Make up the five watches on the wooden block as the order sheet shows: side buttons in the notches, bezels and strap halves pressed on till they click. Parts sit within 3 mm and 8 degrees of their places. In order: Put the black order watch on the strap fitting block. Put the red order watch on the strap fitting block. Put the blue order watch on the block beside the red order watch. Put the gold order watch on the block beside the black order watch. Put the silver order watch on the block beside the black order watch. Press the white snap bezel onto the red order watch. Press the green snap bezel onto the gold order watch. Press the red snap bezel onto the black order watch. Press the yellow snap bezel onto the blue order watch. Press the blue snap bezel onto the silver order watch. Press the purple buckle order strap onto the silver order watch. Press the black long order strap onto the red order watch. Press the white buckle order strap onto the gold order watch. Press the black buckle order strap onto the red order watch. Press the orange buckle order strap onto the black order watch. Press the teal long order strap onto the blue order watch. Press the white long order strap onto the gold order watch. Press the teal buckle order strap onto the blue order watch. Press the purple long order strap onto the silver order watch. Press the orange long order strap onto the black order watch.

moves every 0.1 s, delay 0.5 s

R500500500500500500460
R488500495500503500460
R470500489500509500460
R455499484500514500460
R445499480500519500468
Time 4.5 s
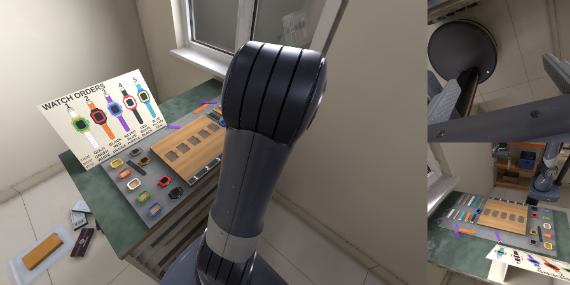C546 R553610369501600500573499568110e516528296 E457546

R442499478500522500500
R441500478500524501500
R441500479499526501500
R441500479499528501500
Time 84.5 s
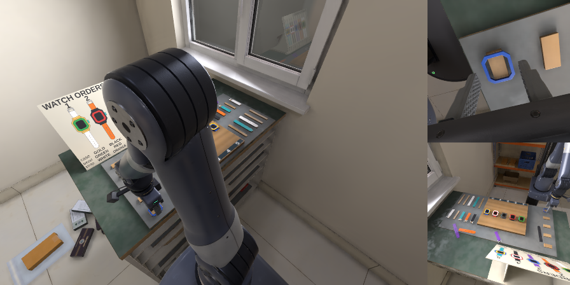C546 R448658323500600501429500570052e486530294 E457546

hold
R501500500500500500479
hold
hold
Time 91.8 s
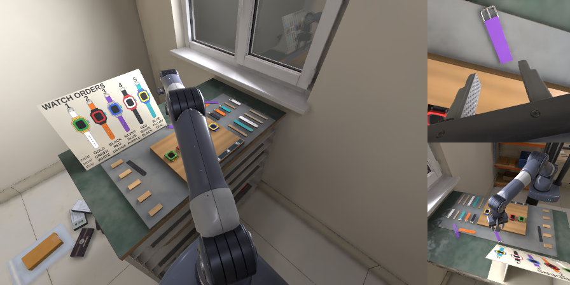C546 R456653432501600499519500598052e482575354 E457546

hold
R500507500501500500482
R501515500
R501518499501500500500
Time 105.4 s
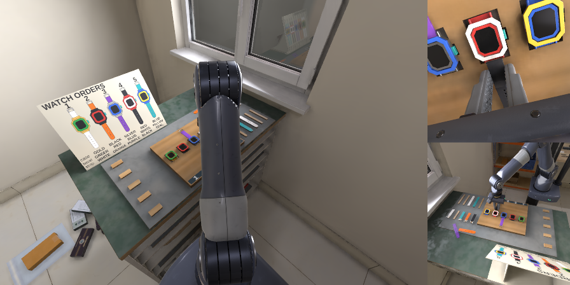C546 R497655410500600500571500571019e503550339 E457546

hold
hold
R501503499
R501507499501499500500
R500509499
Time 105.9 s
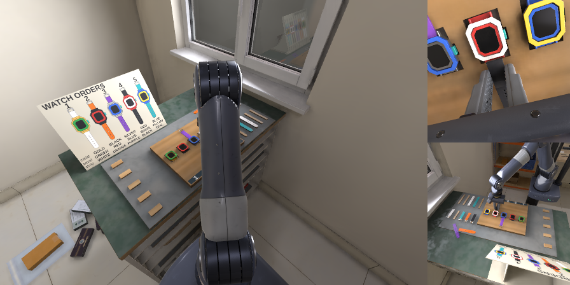C546 R497655410500600500571500571019e503550339 E457546

R500509499
R500505499
hold
R500500499
R500496500
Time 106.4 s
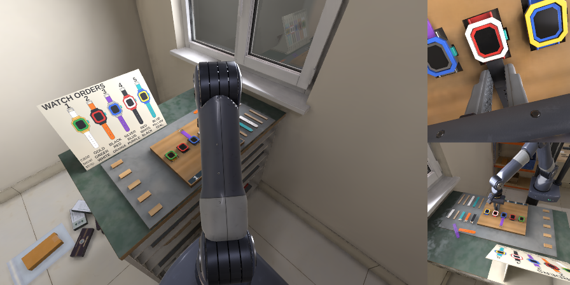C546 R497657410500600500570500571019e503551340 E457546

R500496500500500500500
hold
hold
hold
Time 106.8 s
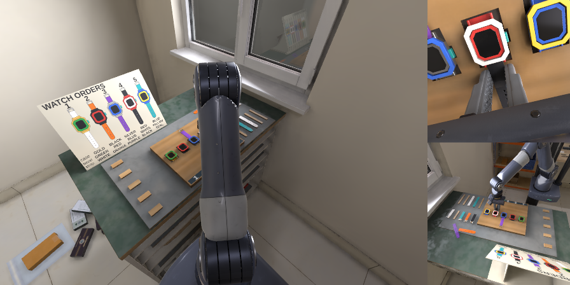C546 R497659410500600501570499571019e502551340 E457546

hold
hold
R500500499
R500502499
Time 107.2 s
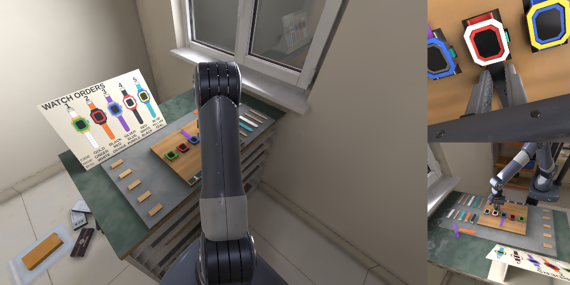C546 R497658410500600501570500571019e502551340 E457546

hold
hold
hold
hold
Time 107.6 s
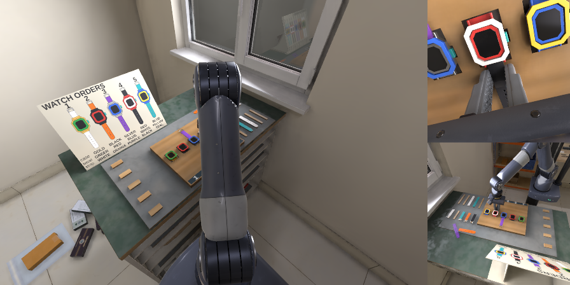C546 R497658410500600501570499571019e502551340 E457546

R501500499500500500519
hold
hold
hold
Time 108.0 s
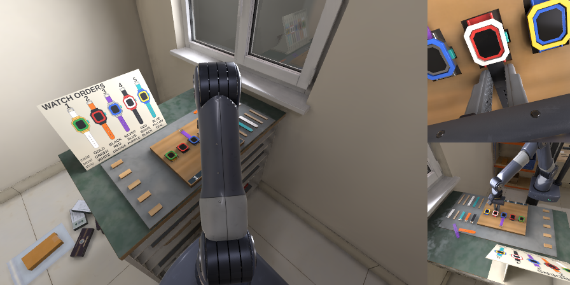C546 R497659410500600501570499571019e502551340 E457546

hold
hold
R496486499
R489474497
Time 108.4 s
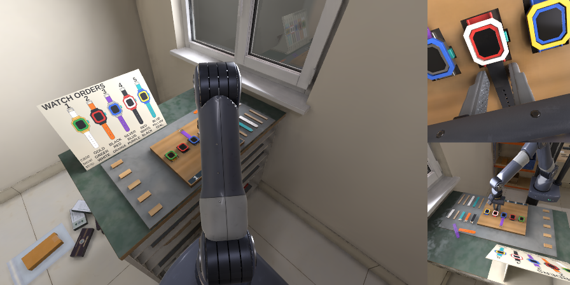C546 R497659410500600501570499571033e502551340 E457546

R470476493500500500503
R450485489
R443489488
R448490489
R459492491
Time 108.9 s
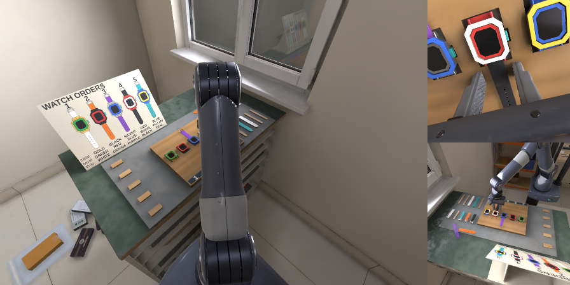C546 R497657409500600500570500571038e502550339 E457546

R470494494499500501500
R483497497
R495499498
hold
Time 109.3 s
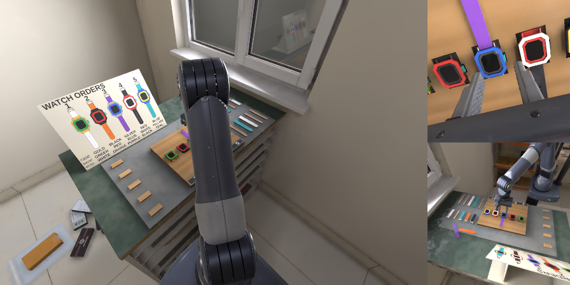C546 R478649406500600501570499571041e494547335 E457546

hold
B500499500
B500493500
B500481501
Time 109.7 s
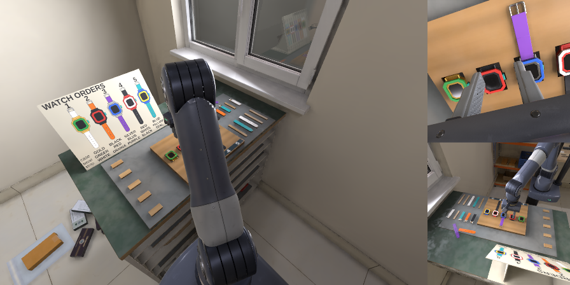C546 R464646404500600500570500571041e488547333 E457546

B500467502
B500454503
B501447503
B501442503
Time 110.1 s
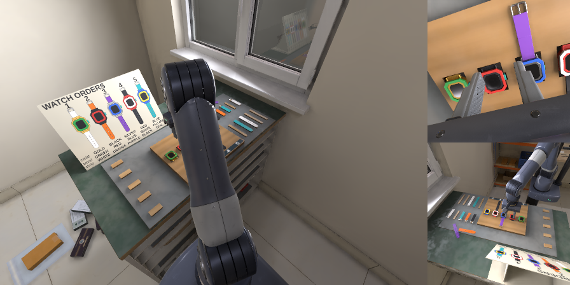C546 R464646404500600500570500571041e488547333 E457546

B501439504
B500440504
B500446503
B500454502
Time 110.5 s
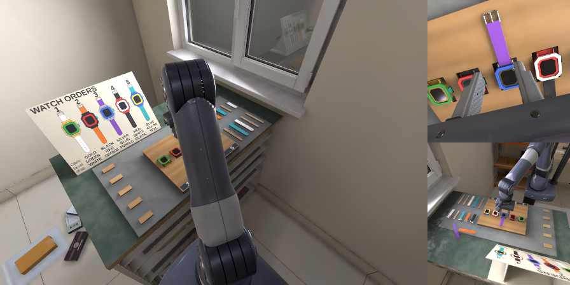C546 R464646404500600500570500571041e489547334 E457546

B500466502
B500479501
B500490501
B500491500
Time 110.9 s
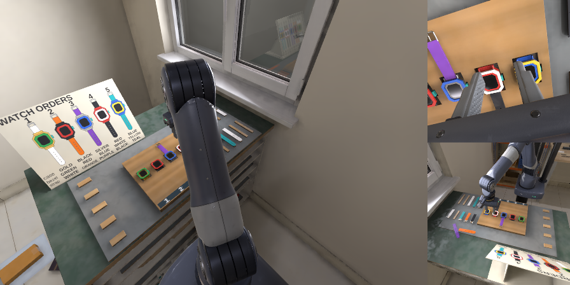C546 R464646403500600500570501571041e488547333 E456546

B500480501
B500466502
B499454503
B499445503
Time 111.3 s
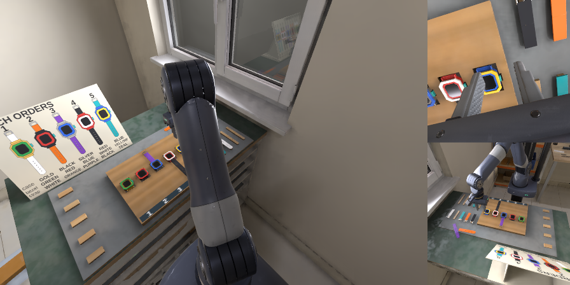C546 R464646403499600499570501571041e488547333 E457546

B499441503
B499440503
B499442503
B500448503
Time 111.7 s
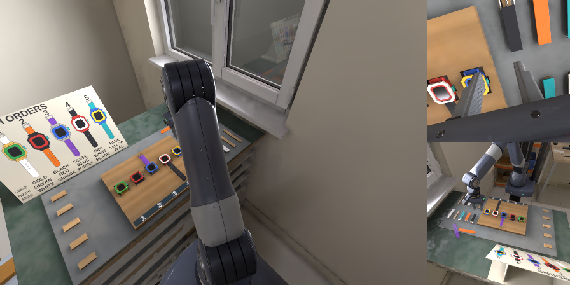C546 R464646404500600500570500571041e489547334 E457546

B500456502
B499468501
B499481501
hold
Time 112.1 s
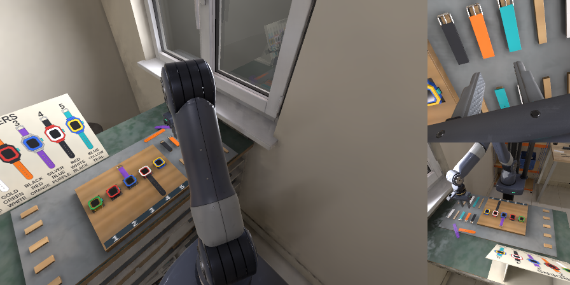C546 R464646403500600500570500571041e488547333 E457546

hold
hold
hold
hold
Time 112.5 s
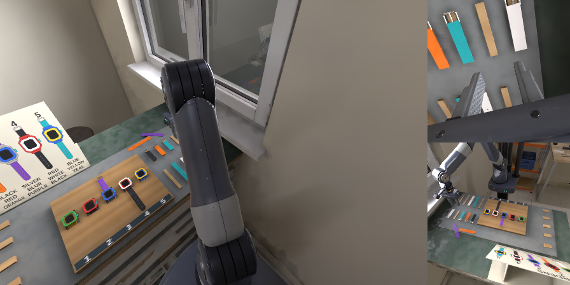C546 R464646403499600499570501571041e488547332 E456546

E514502
E540505
E574510
E604514
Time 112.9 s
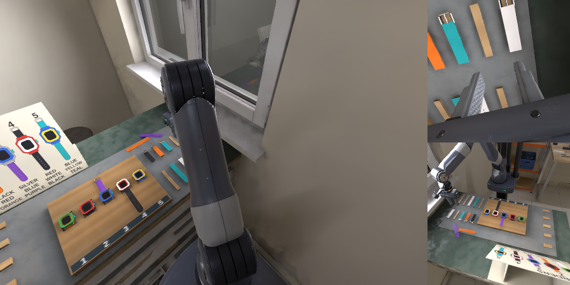C546 R464646404500600500570500571041e488547333 E457546

R500499499 E620516
E618515
E600513
E567508
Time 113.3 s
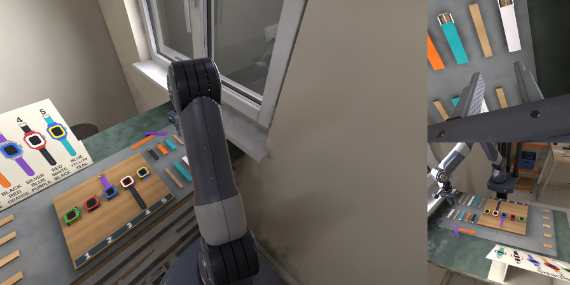C547 R474646405500600500574501567041e494547334 E460547

hold
hold
hold
hold
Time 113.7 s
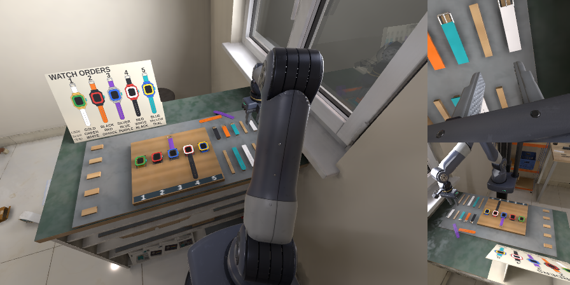C550 R556645399500600500596501526041e542546326 E487550

hold
hold
R512502508500501500500
R522505516500503500500
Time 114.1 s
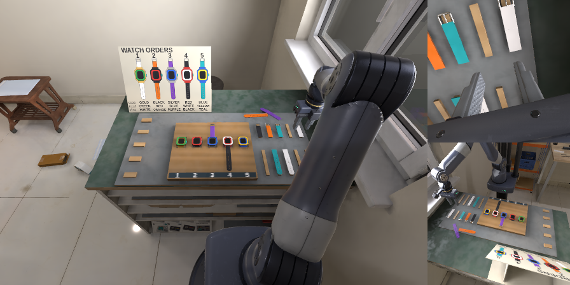C552 R593644382499600500600501504041e563545314 E500552

R519514514500503500500
R509520507500502499500
R504515502
hold
hold
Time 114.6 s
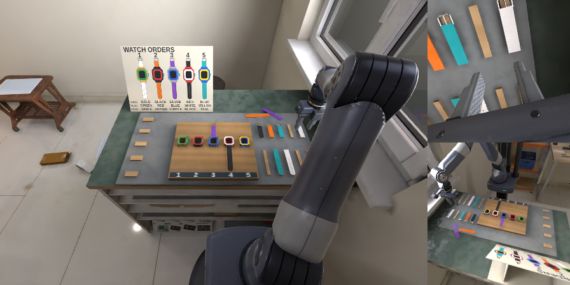C552 R596644383500600500600500503041e564547315 E500552

hold
R499511499501501500493
R499521499
R499521499
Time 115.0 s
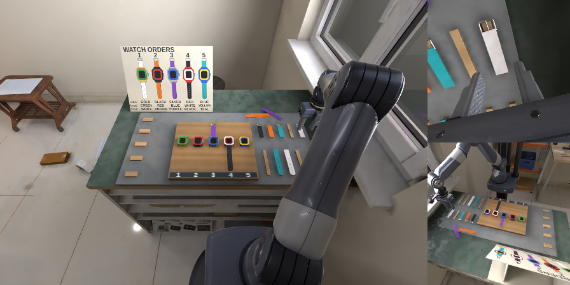C552 R601651387500600499600500500041e568553320 E500552

R500514499
R500507499
hold
hold
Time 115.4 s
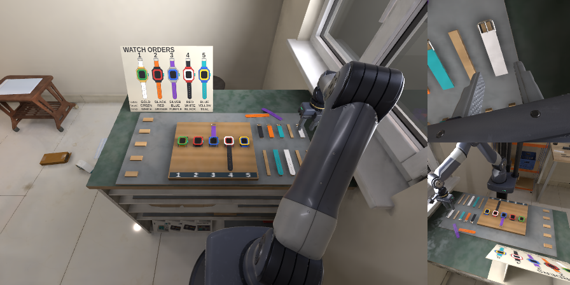C552 R602653387500600500600500499037e568553321 E500552

R500499499500500500477
hold
hold
hold
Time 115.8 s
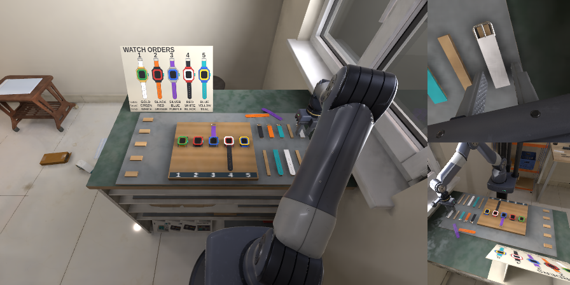C552 R601660387500600500600500499034e569556323 E500552

hold
hold
hold
hold
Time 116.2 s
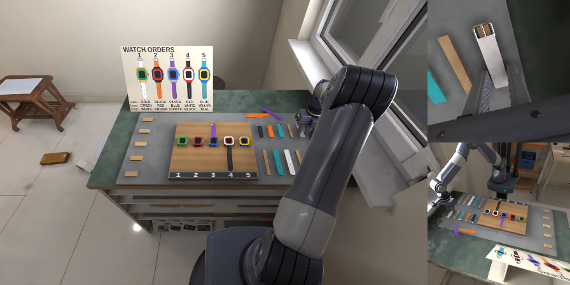C552 R601660387500600500600500499020e569556323 E500552

R499489499
R499478499
R500470500
R497468499
R479470498
R458478498
R444488498
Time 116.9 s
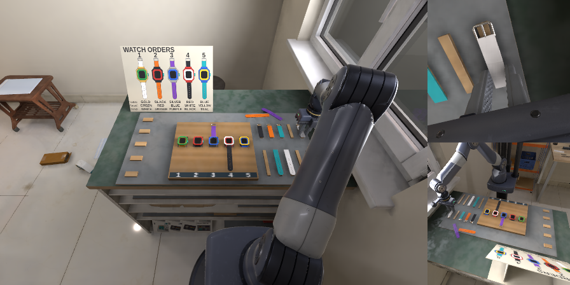C552 R601658387500600500600500499019e569555322 E500552

R439496497
R438499497
R436499498
R437499497
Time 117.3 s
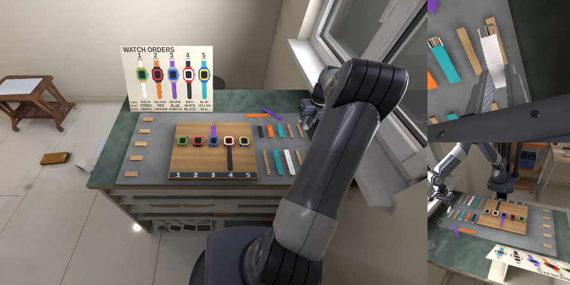C552 R598646387500600501600500499019e565550318 E500552

R439499497
R438499497
R437500498
R438500498
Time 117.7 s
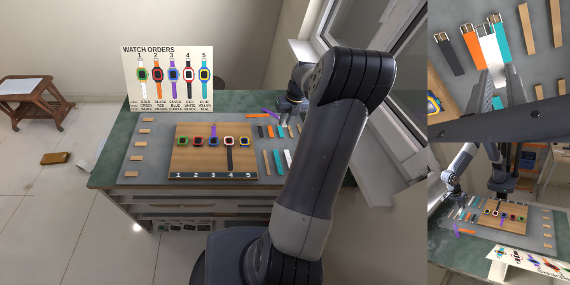C552 R572643387501600500600499499019e553543315 E500552

R439500497
R439499497
R439499498
R438499498
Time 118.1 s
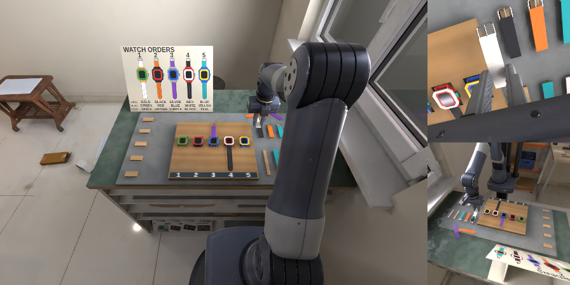C552 R545642386501600500600499499019e541541313 E500552

R439499498
R438500498
R440502498
R445509498
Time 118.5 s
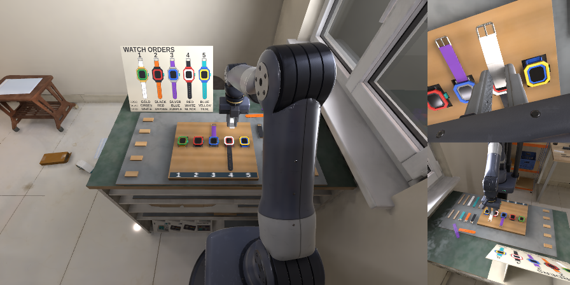C552 R517643386501600501600499499019e529541313 E500552

R455517498
R472523498
R486524499
R496515499
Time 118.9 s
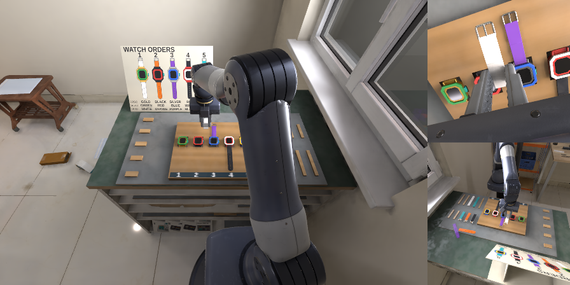C552 R490643385501600501600499498019e517545315 E500552

hold
R501499499500500500500
hold
hold
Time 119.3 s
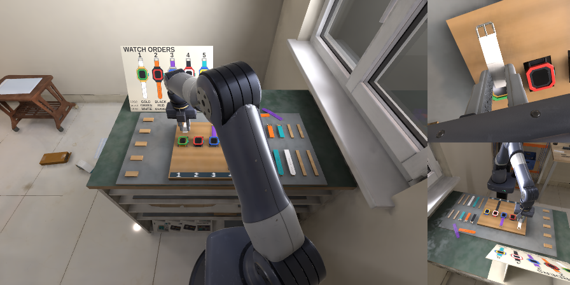C552 R470649385500600500600500499019e507552318 E500552

hold
hold
R503499499
R503498499
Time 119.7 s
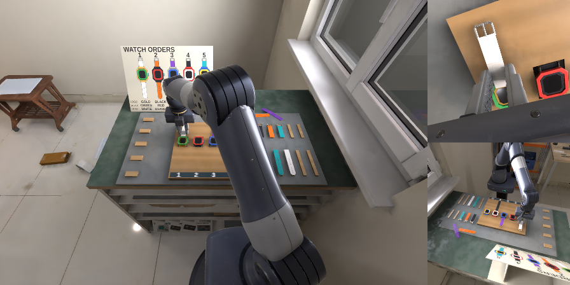C552 R469653385500600501600500499019e505554320 E500552

hold
hold
hold
hold
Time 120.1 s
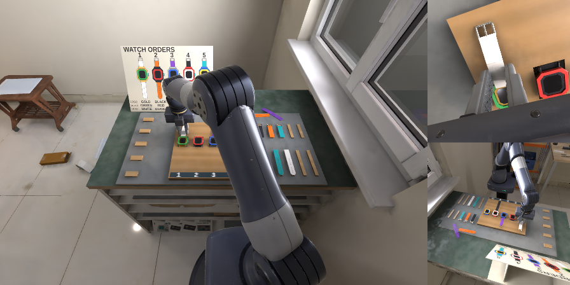C552 R469653385500600500600500499019e505554320 E500552

hold
hold
R500501500
R499503501
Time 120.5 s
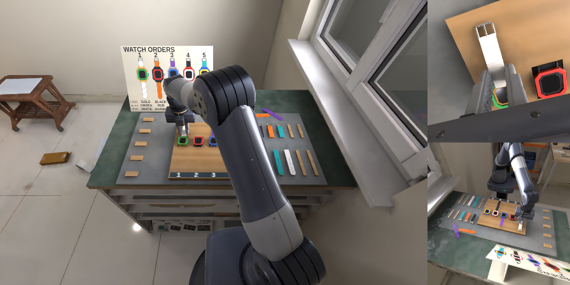C552 R469653385500600500600500499019e505554320 E500552

R499504501
R500504500
R501508499
R501511499
R500511498
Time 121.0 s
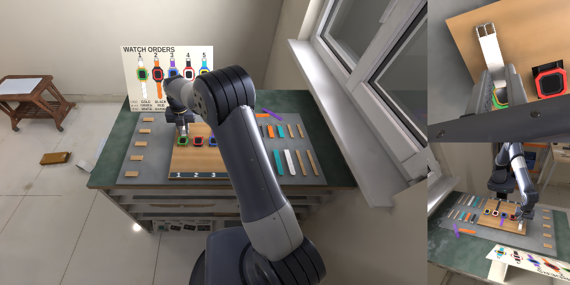C552 R469654385500600500600500499019e505554320 E500552

R500508498
R501504497
R501500497
hold
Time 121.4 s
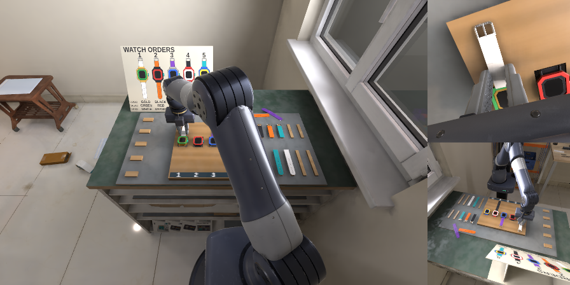C552 R469655386500600500600500499019e505556321 E500552

hold
hold
hold
R501495499
